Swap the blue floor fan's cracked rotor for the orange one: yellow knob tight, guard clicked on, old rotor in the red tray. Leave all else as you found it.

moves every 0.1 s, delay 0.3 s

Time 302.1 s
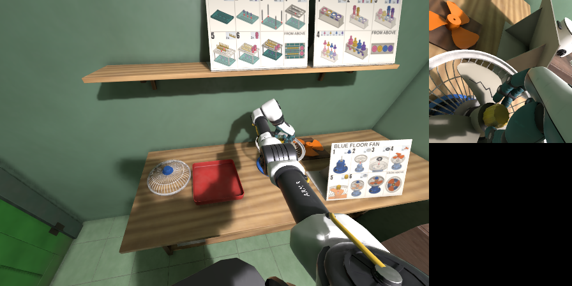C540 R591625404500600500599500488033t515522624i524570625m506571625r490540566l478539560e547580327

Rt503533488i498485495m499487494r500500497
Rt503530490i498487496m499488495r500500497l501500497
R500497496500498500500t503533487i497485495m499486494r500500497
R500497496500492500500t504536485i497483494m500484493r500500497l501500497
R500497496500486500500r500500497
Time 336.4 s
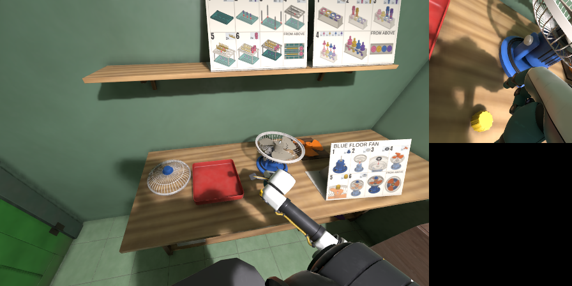C539 R563662355500600500523500597071t515489623i515605624m506544574r490541566l479539559e594618259

R491474500504509502500t501518499i502481499m500500497r500500498l500501498
R488464502506512503500t500504500i501495500m500500499r500499500l500501500
R487455506507514504500t501518498i501484498m500500498r500500498l500500499
R488451511507516505500t500492500i499511500m500500502r500500501l500500501
R492451518508516506500
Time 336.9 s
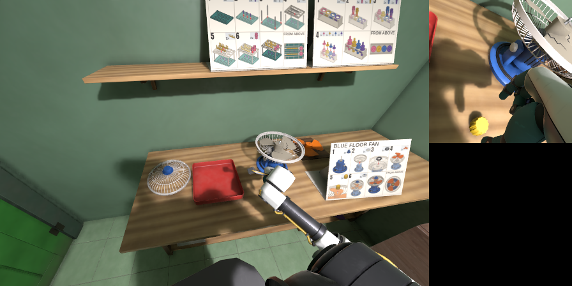C539 R560651355497600506535495594033t515513625i516578625m506544573r490541565l479539558e594617260

R496454524508516506500l500500501
R503458529509516506500i500503500
R509462533509516507500
R517468535509516507500
R522473536509515508500
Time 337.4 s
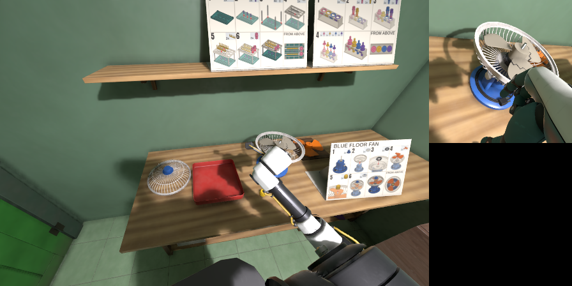C539 R557627364491597522560488579044t515507625i515587625m506544574r490540566l479539559e585622272

R526480535510515509500
R530483534510515509500
R533488531509514509500
R536492530509514509500
R536497526509514510500
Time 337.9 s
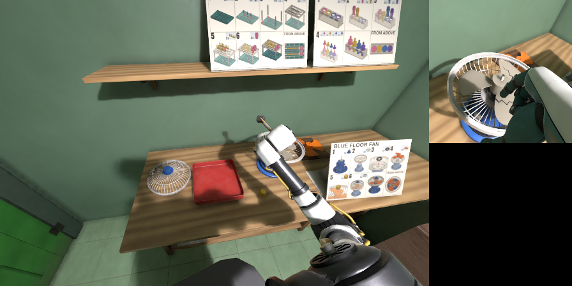C539 R568613383485590540581488557044t515506625i515587626m506544575r490540566l479539559e584615286

R534501521509513509500
R527503514507510507500
R519505508505507505500
R512505504503505504500
R507507502502504503500
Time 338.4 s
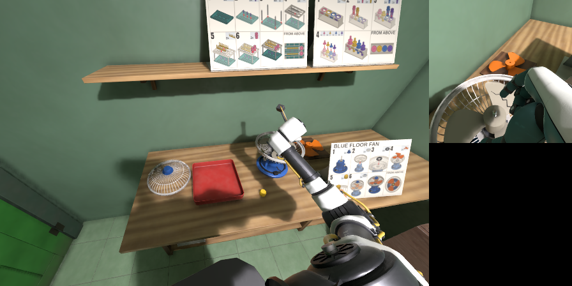C539 R586611398482580557594496534044t515506625i515587626m506544575r490540566l479539559e591606289

R503504500
hold
R499498499501500500500
hold
hold
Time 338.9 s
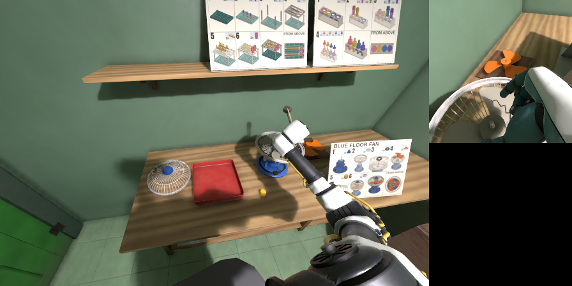C539 R591614400482577561596500528044t515506625i515587626m506544575r490540566l479539559e593605288

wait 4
R499497499
hold
R499498499
hold
R498505501
